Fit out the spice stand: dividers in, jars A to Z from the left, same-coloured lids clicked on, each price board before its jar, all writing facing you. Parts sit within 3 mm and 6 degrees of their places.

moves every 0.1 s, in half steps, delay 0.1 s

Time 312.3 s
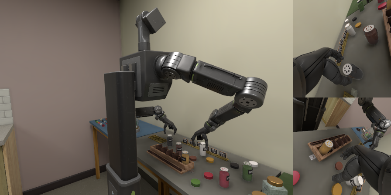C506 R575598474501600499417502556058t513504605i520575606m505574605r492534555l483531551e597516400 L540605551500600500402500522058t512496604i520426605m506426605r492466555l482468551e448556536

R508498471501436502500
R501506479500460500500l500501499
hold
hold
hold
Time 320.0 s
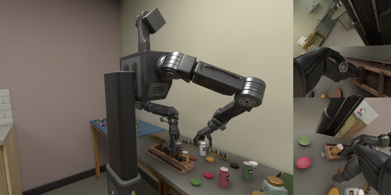C506 R578598470501600500403501523058t513504605i520575606m505574605r492534556l482533550e599516404 L536602493501600500509500600030t513482604i520439605m505439605r492466550l484471551e485545561

L500514500
L498514501
L497514500
L497514500
L497514500
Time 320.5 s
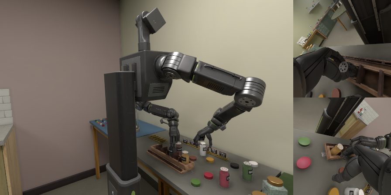C506 R578598470501600500403501523058t513504605i520575606m505574605r492534556l482533550e599516404 L537605493501600500509500600030t513482604i520439605m505439605r492466550l484471551e485545561

hold
hold
hold
L497500500
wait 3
R514500489 L497500500t502476493i498513497m500513496l500501501
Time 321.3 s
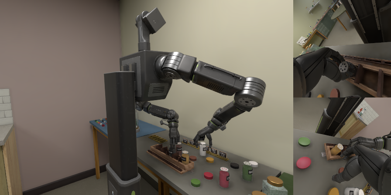C506 R578598470501600500403501523058t513504605i520575606m505574605r492534556l482533550e599516404 L536607493501600500509500600030t513482604i520439605m505439605r492466550l484471551e485546560

R533500474500498500500 Lt501492498i499504499m500505499l500500501
R566502455498496501500 Lt500501500i500499500m500499500l500499500
R591504438498494501500e500484480 Lt500501500i500499500m500499500l500499499
R613506424500492500500e500482480 Lt500501500i500498500m500498500
R625506417500490500500e500484487 Lt500501500i500497500m500498500
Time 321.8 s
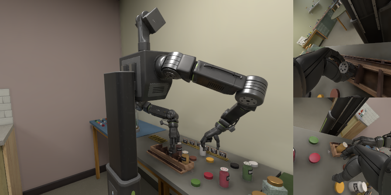C506 R588598463500600500402500521058t513504605i520575606m505574605r492534556l482533550e598515402 L536607493501600500509500600035t513485604i520438605m505438605r492466549l483470551e484546560

R630506410500490500500e501490494 L498488501t500506500i500494500m500494500r500500501
R632506409500490500500e507492510 L498474504500498500500t500512500i500489500m500489500r500500503l500499500
R626508414500492500500e513490527 L502466529500484500500i500489500m500489500r500500504l500498499
R613512424499492498500e518490544 L503464560500466500500t500507500i500494500m500493500
R581520445e518498549 L507470601500444500500t500502500r500500503l500498499
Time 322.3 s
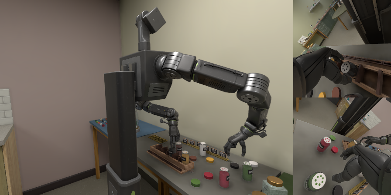C506 R614600446499600501401499515058t513504605i520575606m505574605r492534556l482533550e599512401 L537603494501600500505500600057t513495604i520426605m505426605r492466552l483469550e484545561

R550528467e511510547 L508478632500426500500l500499500
R523524485 L511484653500414500500l500499500
R508514494499498498500 L511486663500408500500r500500501
L513486664502406499500
L514486666502406499500
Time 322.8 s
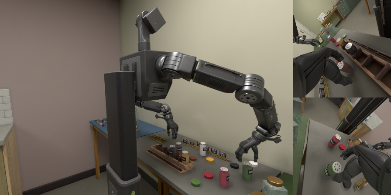C506 R622605440499600500401499512058t513504605i520575606m505574605r492534556l482533550e601513408 L539599521500600500455500589058t513496604i520425605m505425605r492466555l482468550e468537571

L514486666502406499500
L512486667500406500500e445456520
L512486667502406499500e457462516
L514484666502406499500e464480505
L515486657502410499500e469518479
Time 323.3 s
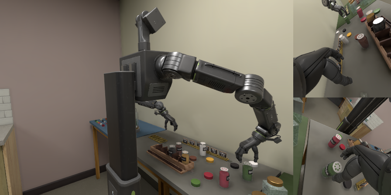C506 R622605440499600500401499512058t513504605i520575606m505574605r492534556l482533550e601513408 L542597553500600500410500545058t513496604i520425605m505425605r492466555l482468550e454528575

L514488646502416499500e475564444
L507498618502430499500e485582428
L500510588500448500500e496578432
L496514554501468502500e502552453
hold
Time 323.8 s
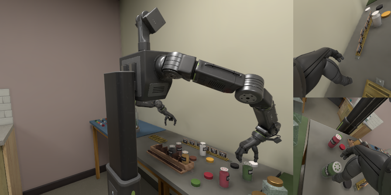C506 R622605440499600500401500512058t513504605i520575606m505574605r492534556l482533550e601513408 L545595578501600500400501498058t513496604i520425605m505425605r492466555l482468550e450536568

hold
L498502501
hold
hold
R499510498t500503500i500497500m500495500
R497522500
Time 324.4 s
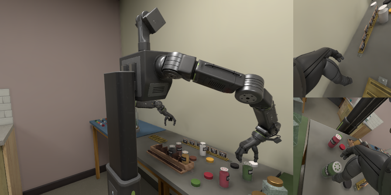C506 R622605440499600500401499512058t513504605i520575606m505574605r492534556l482533550e601513408 L545596580500600500400500493058t513496604i520425605m505425605r492466555l482468550e450539564

R498528501t500504500m500495500
R498526501t500503500i500497500m500495500
Rt500504500m500495500
R497510500i500497500m500495500
Rt500504500i500497500m500495500
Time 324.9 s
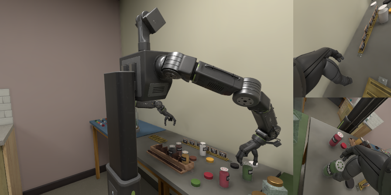C506 R623609440499600500401499512047t513509605i520570606m505567606r492534556l482533550e600517411 L545597580500600500400500493058t513496604i520425605m505425605r492466555l482468550e450539564

Rt500504500i500496500m500495500
Rt500504500i500496500m500494500
R499498498t500504500i500495500m500494500
Rt500504500i500494500m500499500
Rt500499500i500494500
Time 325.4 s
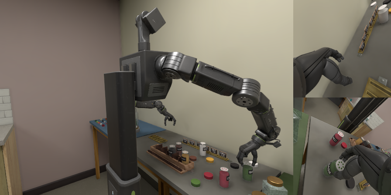C506 R623610440499600500401499512037t513513605i520565606m505560606r492534556l482533550e600517412 L545597580500600500400500493058t513496604i520425605m505425605r492466555l482468550e450539564

Ri500493499
hold
Rt501515498i500494499m500493498r500500499l500500499
Rt502528493i499490498m499488496r500500497l500500498
hold
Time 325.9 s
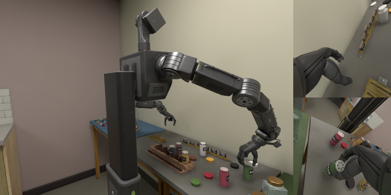C506 R623610440499600500401499512034t513513605i520559605m505559605r492534555l482533550e600517412 L545597580500600500400500493058t513496604i520425605m505425605r492466555l482468550e450539564

Rt502525493i498487497m499487496l501500498
Rm500487495r500500498l502498501
Ri498486496
hold
Ri499487496l502498502
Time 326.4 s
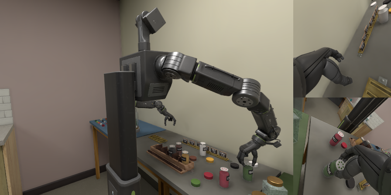C506 R623610440499600500401499512031t513516605i520559606m505559605r492534552l484531549e600517412 L545597580500600500400500493058t513496604i520425605m505425605r492466555l482468550e450539564

hold
Rl502498502
hold
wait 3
R497490500
R494482502500502500500
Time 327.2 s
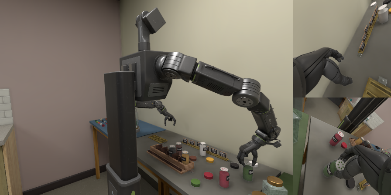C506 R623610440499600500401499512030t513515605i521559605m505558605r492534552l485528552e600517412 L545597580500600500400500493058t513496604i520425605m505425605r492466555l482468550e450539564

R477470515500508500500
R454462532500518500500
R424458558500530500500e502460450
R398458578500540500500e498458448
R381458591500548500500e497466457
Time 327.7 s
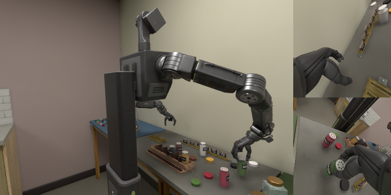C506 R616604446500600500402500522030t513515605i521559605m505558605r492534552l485528552e600513406 L545597580500600500400500493058t513496604i520425605m505425605r492466555l482468550e450539564

R373460597501552502500e497474467
R370460600501552502500e499480478
R370460600503552500500e502484493
R370460600503552500500e506488508
R368460601504552502500e513486527
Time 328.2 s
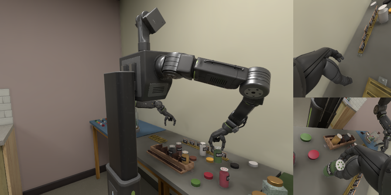C506 R592597465501600499415502553030t513515605i521559605m505558605r492534552l485528552e600507400 L545597580500600500400500493058t513496604i520425605m505425605r492466555l482468550e450539564

R368460601502554503500
R367460599502552503500e518498559
R365458601502552503500e505532556
R365458601504552502500
R367458602506552501500
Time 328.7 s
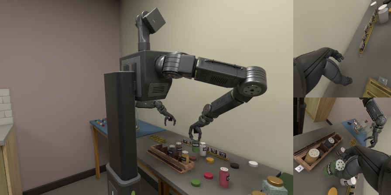C506 R567590484500600497438502579030t513515605i521559605m505558605r492534552l485528552e603506408 L545597580500600500400500493058t513496604i520425605m505425605r492466555l482468550e450539564

R371458604506554501500
R373458605506556501500
R373460605504556499500
R377462602504556499500
R377466599504554499500e412604628
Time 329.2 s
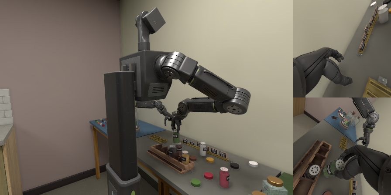C506 R542583504500600498469502595030t513515605i521559605m505558605r492534552l485528552e596527421 L545597580500600500400500493058t513496604i520425605m505425605r492466555l482468550e450539564

R384478592503550500500e401590627
R390490584503546500500e394574619
R402510573502540499500
R418526560502534499500
R437544543502526499500
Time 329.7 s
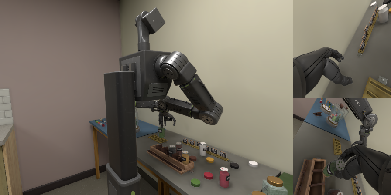C506 R521581521499600499500501600030t513515605i521559605m505558605r492534552l485528552e578544445 L545597581500600500400500493058t513496604i520425605m505425605r492466555l482468550e450539564

R456554528
R474558515500510500500
R486552505
R496536501
R499522498
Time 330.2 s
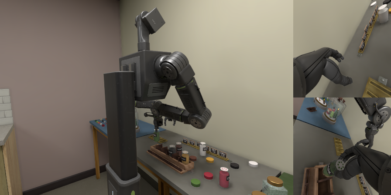C506 R514591527499600499510501600030t513515605i521559605m505558605r492534552l485528552e566550450 L545597580500600500400500493058t513496604i520425605m505425605r492466555l482468550e450539564

hold
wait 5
R499498496
hold
R501498494
hold
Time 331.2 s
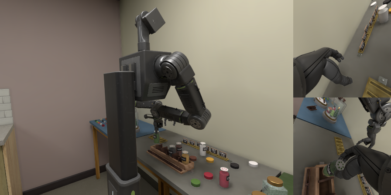C506 R514593527499600500510501599030t513515605i521559605m505558605r492534552l485528552e565551449 L545597581500600500400500493058t513496604i520425605m505425605r492466555l482468550e450539564

hold
hold
hold
R499500498502496499500
R499504496503494498500
R499508496e508494504
